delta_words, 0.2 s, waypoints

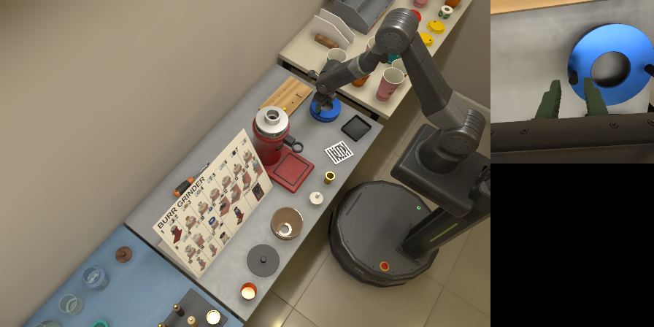R 371 1361 1019, 0 100 0, 64 0 76, 30. Base. Camera 1450, 3 88 47, 100 -3 0

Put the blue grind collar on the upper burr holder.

R right 1 down 30 away 1 tipaway 0 B500499500
